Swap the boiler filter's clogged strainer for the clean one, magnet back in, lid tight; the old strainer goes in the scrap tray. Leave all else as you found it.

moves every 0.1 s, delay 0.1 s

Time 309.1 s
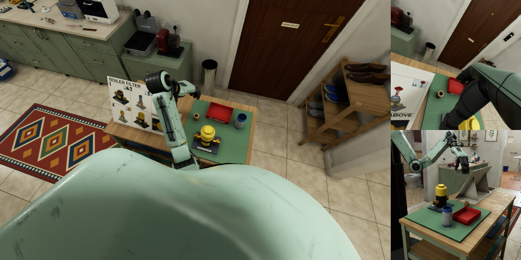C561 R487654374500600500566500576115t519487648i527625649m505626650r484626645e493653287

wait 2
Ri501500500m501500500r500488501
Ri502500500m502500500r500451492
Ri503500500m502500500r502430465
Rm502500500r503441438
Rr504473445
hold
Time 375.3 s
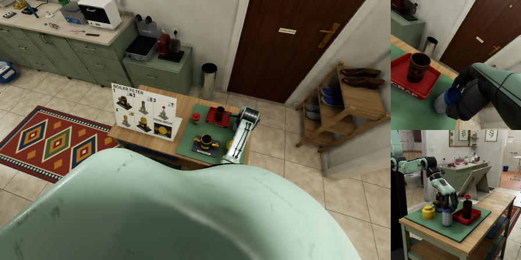C561 R572706378500600500541500591051t520521649i531591650m508591650r487548579e526659272

Rt503535490i499483496m500484495
Rt503532491r500500496
Rt503534491i498480496m499481495r500500497
Rt503532491i498481496m499482495r500500497
R500498500t503530492i498483497m500484496r500501497
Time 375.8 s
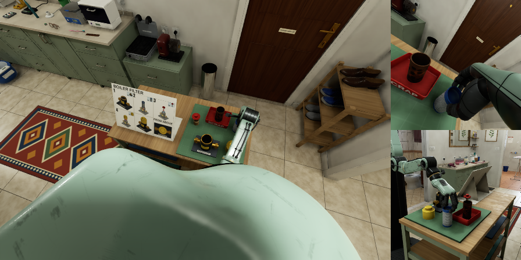C561 R572706378500600500541500591046t520525648i531590649m508590649r487548574e526659272

R500491500500499500500t502527493i498486497m500487496r500501497
R500480500500498500500t502524494i498488498m500488497r500501497
R499467499500497500500t502522495i498489498m500489497r500501497
R497458498500495500500t502520496m500490498
R492454495499494500500r500501498
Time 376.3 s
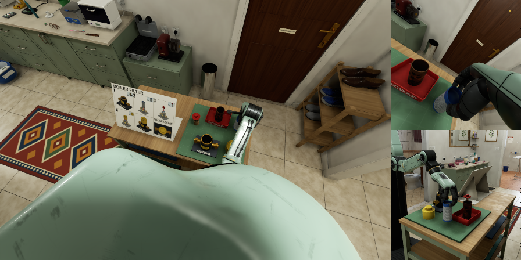C561 R572695377500600501538499593047t520524648i531589650m508590649r487550569e526659272

R485455491499494500500r500502499
R475463486499493501500
R466472481499493501500
R460484477500493501500
R457493475500494501500t502522495
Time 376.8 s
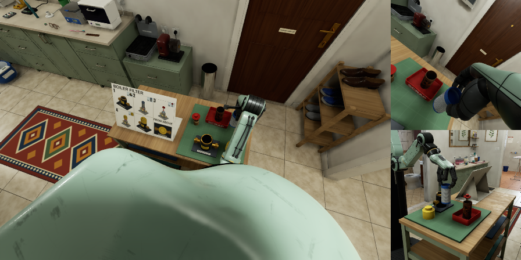C561 R559675370500600501526499597047t520523648i531589650m508590650r487552567e525659272

R457499475499494500500
R457500475499494500500
R456501475499495501500t502523495m500489497
R456501475499495501500
R459500476499495501500i499488498m500488497
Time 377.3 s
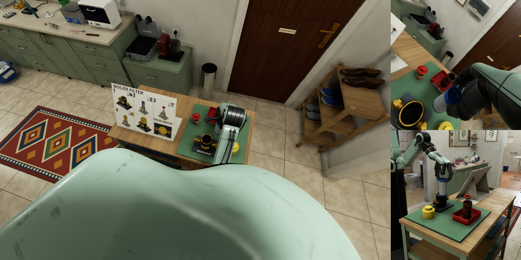C561 R535674356501600501516499599047t520524648i531589650m508590650r487552567e515664257

R463500478499495501500
R472501483499496501500
R482501489
R491500495500499501500
hold
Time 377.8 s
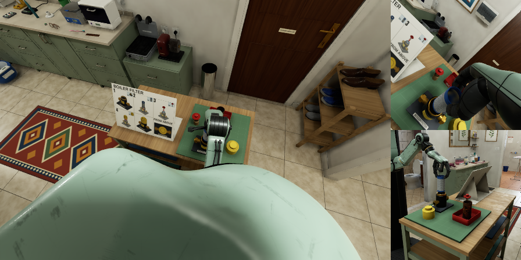C561 R519674347500600500509500600047t520524648i531589650m508590650r487552567e511665246

hold
hold
R501506501
R501512501
R501515500
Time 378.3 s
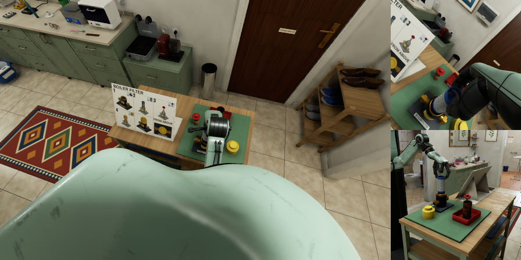C561 R519676347500600500509500600047t520524648i531589650m508590650r487552567e511665245

R500515500
R500521499
R500527499
R499531499
R499532499500500500500
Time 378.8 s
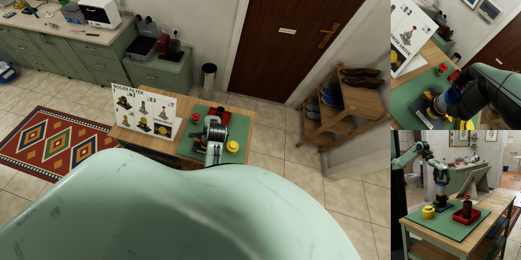C561 R519688347500600500509500600047t520524648i531589650m508590650r487552567e510665240

R499527500
R499521500
R500514500
R500510499
hold
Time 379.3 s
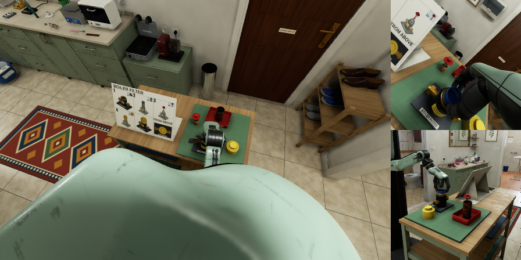C561 R519700347500600500509500600047t520524648i531589650m508590650r487552567e509665235

R500501500
hold
hold
Rt502517497i499491499m499492498
R500501500500501500500t501506499i500497499m500497499
Rt500499500i500501500m501500500
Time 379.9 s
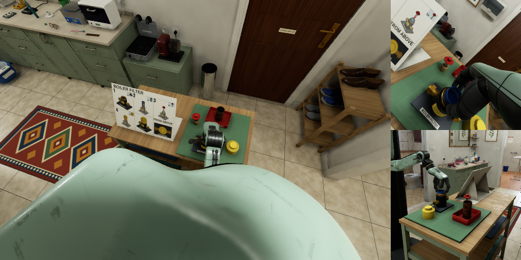C561 R519701347500600500509500600047t520523648i531589650m508590650r487552567e509665234

Rm500501500
Ri500501500m500501500
Rt499500500i500501500m500502500
Rt500498500i500503500m500503500
Rt500493500i500507500m500507500r500498503
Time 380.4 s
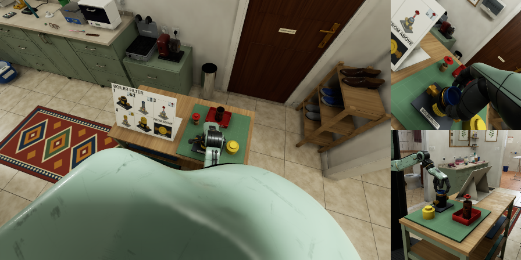C561 R519701347500600500510500600052t520521649i531591650m508592650r487552567e509665234

R500498500m500505500r500497507
R500491500500499500500t500496500i499503500r500497508
R500485501r500499507
R499485505500499500500r500500505
R496488512500498500500t500503500i500498500m500498500r500500504
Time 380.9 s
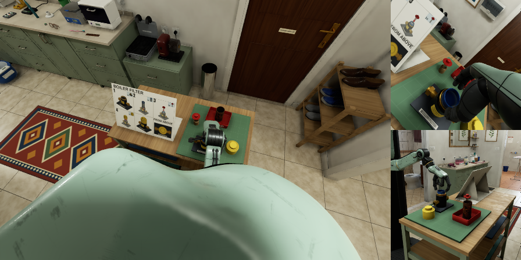C561 R519697348500600500509500600063t520515649i531597650m508598650r487549577e509665235

R491491525500497500500t500507500i500495500m500495500
R487494537499497500500t500510500i500492500m500492500
R485497543499497500500t500511500i500490500m500490500
R484499546500497500500t500510500i500489500m500489500
R483500546501497500500t500506499i500497500m500496499r500500499
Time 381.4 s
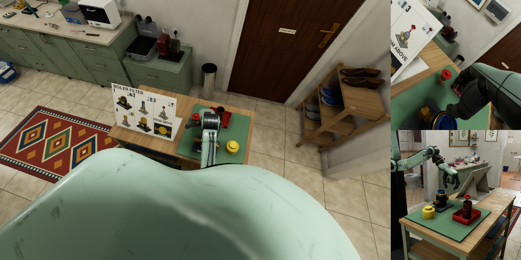C561 R513693365500600499503501600042t520526649i531587650m508588650r487549580e511665252

R484501546501497500500t500498500m500499500r500499500
R485504543501497500500t500499500i500499500m500498500r500500501
R486508538501497501500t500501500i500498500m500499500r500500501
R491511526501497501500t501516497i499492499m499493498r500501497
R496512513502498500500t499500500i500499500m500499500r500500499
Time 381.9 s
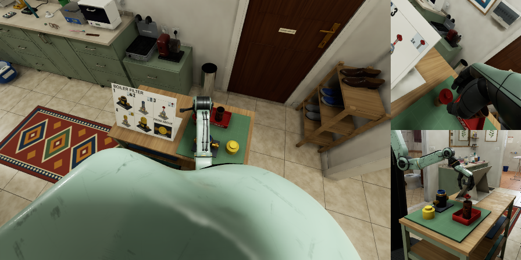C561 R504696388500600499497501600035t520529648i531583650m508583649r487548580e510659274

R499508504t500499500
R500502500t499494502i501502501r500500502
Rr500500501
hold
hold
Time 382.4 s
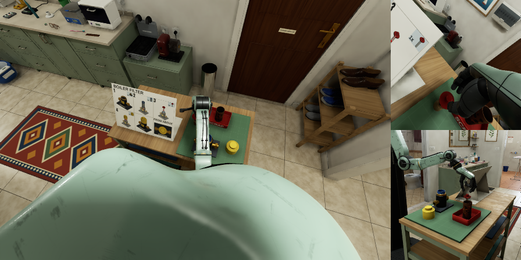C561 R504698391500600500496500600032t519530649i531582650m508582649r487549580e510659276

hold
R500505499
R500511499
R500513500
R500512500t500503500i500497500m500499501
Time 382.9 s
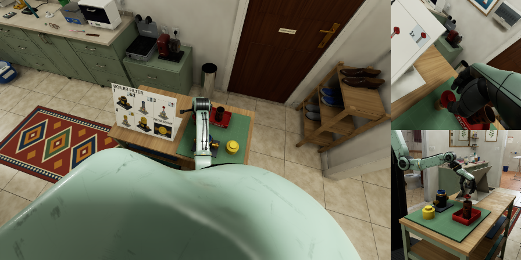C561 R504702391500600500496500600032t519530649i531582650m508582649r487548580e510659276

R500511500t500506500i500494500m500495501
R500510499t500506500i500494500m500492500
Rt500506500i500494500
R500501500t500505500i500494500m500494500
Rt500503499i499497499m500498499
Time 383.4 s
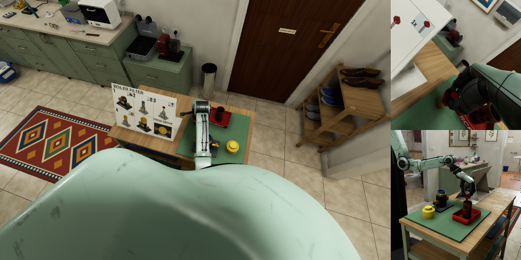C561 R504706390500600500496500600018t520538649i531575650m508574650r487548580e510659275

Rt501511497i499494498m499494498r500500498
Rt502519494i498491497m499492496r500500496
Rt502519494
Ri498491497m500493497r500500496
Rt501516495i498490497m500492497r500500497
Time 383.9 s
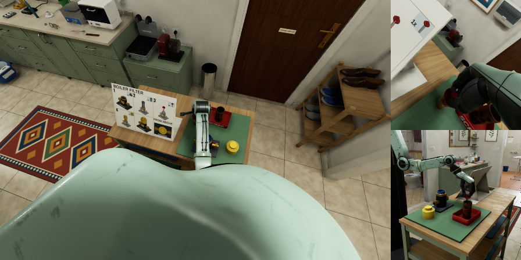C561 R504706390500600500496500600012t520541648i531573650m508572649r487549576e510659275

R500498500t501515495m500493497r500500497
R500490500t501514495i499491497r500501497
R500480500500501500500t501513496m500494498r500501497
R500467500i499492497r500501497
R500457499500502500500t501512496m500495498r500501497
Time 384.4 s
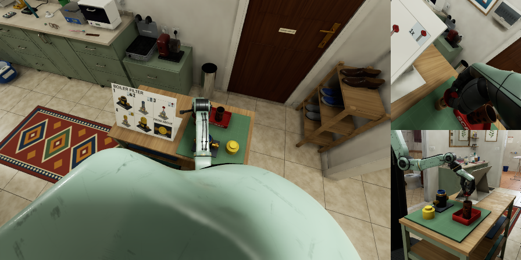C561 R504702390500600500497500600012t520541648i531572650m508571649r487549571e510659275

R502451496
R504451490499502500500i498493498r500501498
R507456480499503500500t501513496r500501499
R511464470499503500500t501514496i498492498m500494498
R514477461499503500500t501515496
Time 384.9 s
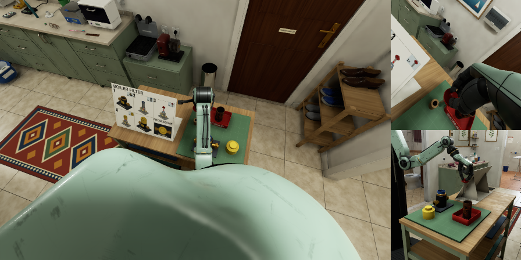C561 R506676384500600501502499600012t520540648i531572650m508571649r487551568e510658277

R516487456499503500500
R517495453499502500500t500513496
R517498453499502500500t500512497i499493498m500495498
R516500455499502500500t500510497
R515500459499502500500t500509497i499494498m500496498
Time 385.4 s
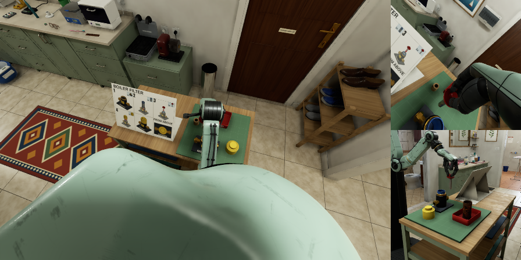C561 R515670359499600501506499600012t519540649i531572650m508572650r487551568e512663261

R511500469t500508497i499495498
R507501480499501499500t500507498m500497499
R504501490t501509498m500497499
R502500497499500500500t501513497i499494498m500495498
Rt501513496i499493498
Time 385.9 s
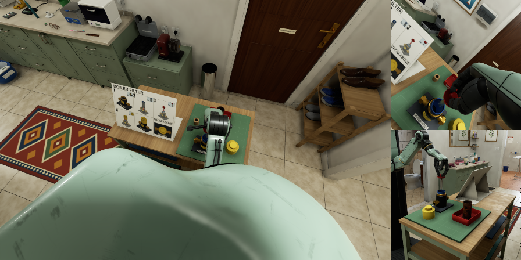C561 R519671347500600501509499600013t519540648i531572650m508572650r487551568e511665248

R500500501499500500500
Rt501511497
Rt501510497i498494498m500495498
R500500499
R500506499t501509497m500496498
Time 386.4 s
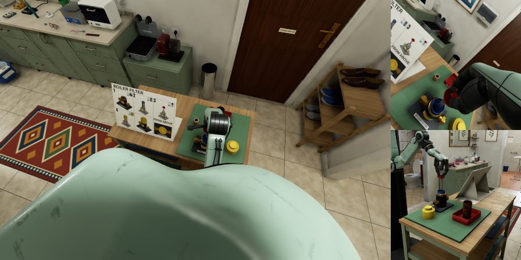C561 R519671347500600500508500600012t519540648i531572650m508572650r487551568e511665249

R500513500
R500517500
R500520499t501512497i499493498m500495498
R500527499t501514496m500494498
R500533499t502515496i499492498
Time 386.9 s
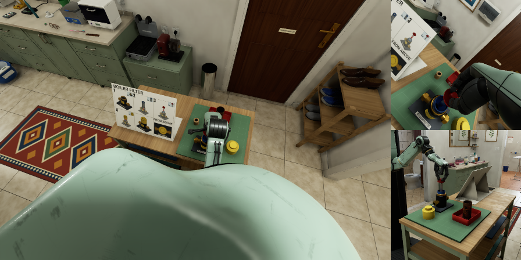C561 R519680347500600500508500600012t519540648i531572650m508571649r487551568e511665244

R500532498t501514496
R500528498t501512496i498493497
R500519499t501511497i498493498m499495498
R500512499t501509498i498494498
R500505500i499494498
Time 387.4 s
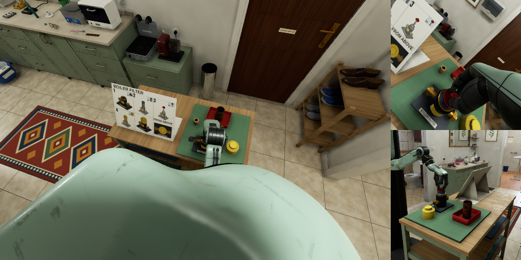C561 R519695346500600500508501600012t519540648i531572650m508572650r487551568e509665236

Rm500496498
Ri499495498
Rt501509498
Rt501508498m500497499
hold
Rt501507498i499496499m500498499
Rt500502500i500499500m500499500
R500500500500501500500t500499500i500501500m500500499
Rm500501500
Rt500499500i500501500
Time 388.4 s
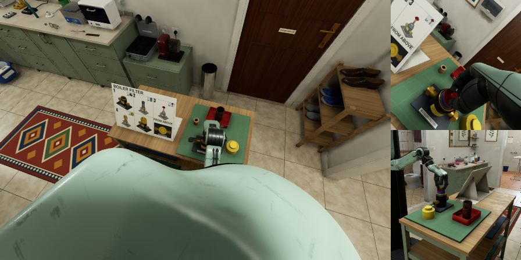C561 R519695347500600500509500600015t519538649i531573650m508572649r487551568e509665235

Rt500499500i500501500m500501500
Rt500497500i500503500m500503500
Rt500494500i500506500m500507500r500499503
Ri500504500r500499506
R500499500t501497500r500499506
R500492500500501500500t501500500m501501500r500499507
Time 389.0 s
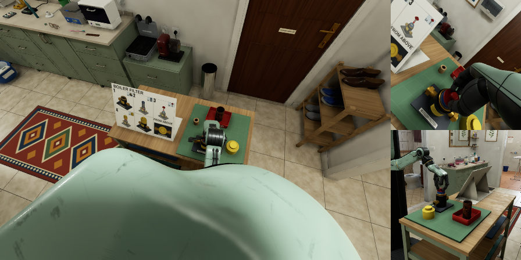C561 R519695346500600500509500600027t519533649i531579650m508579650r487550572e509665235

R501484500500503500500r500499506
R508484500500504500500r500499505
R517488499500504500500t500499500i500501500m500501500
R531493497500506500500t500495500i500505500m500504500
R543496495500507500500t500492500i500508500m500508500
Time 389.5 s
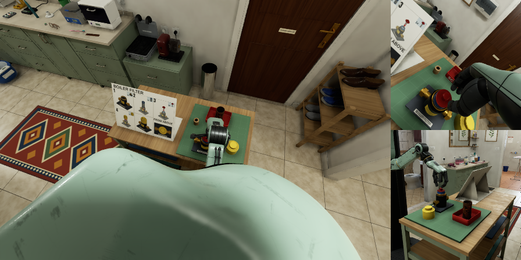C561 R525689346500600500516500599028t520532649i531579650m508580650r487549580e510665237

R549499494500508500500t500490500i500510500m500510500
R551502494500509499500t500489500i500511500m500511500
R549510495500510499500t500489500i500511500m500511500
R544520496499510499500t500489500i500511500m500511500
R533531496499510499500t500489500i500511500m500511500
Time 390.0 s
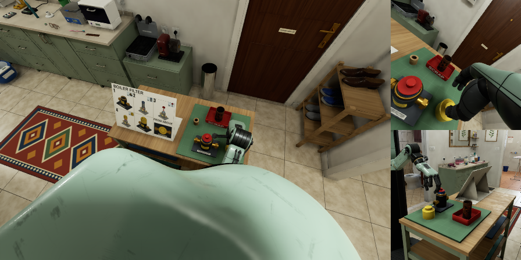C561 R551691343499600500532500595060t519517649i531596650m509596650r487549580e510665241

R521537497500509499500t500489500i500511500m500511500
R510533498500506499500t500490500i500510500m500509500
R503523499500504499500
R500511500
hold
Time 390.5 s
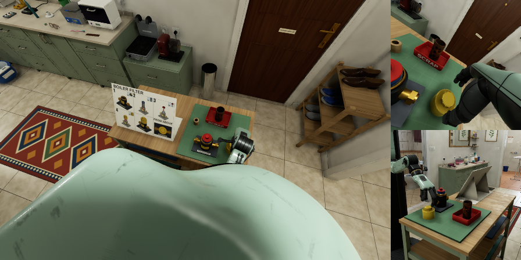C561 R559707342499600499543501590088t519503649i531610650m509610650r487549580e510665240

hold
R500510500
R500520501
R499528500
R500530500m500498500
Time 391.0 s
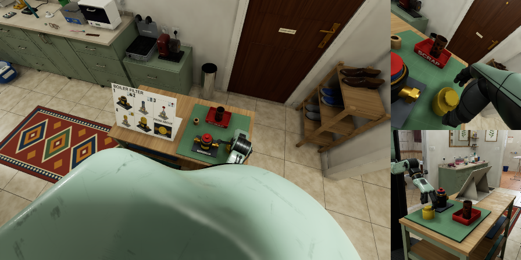C561 R560713342499600500543501590089t519502649i531611650m509610650r487549580e509665239

R500527500t500503500i500496500m500495500
R500519500t500507500i500493500m500491500
R499510499t500510500i500490500m500490500
Rt500510500i500491500m500495500
R500500500t500502500i500496500m499500500
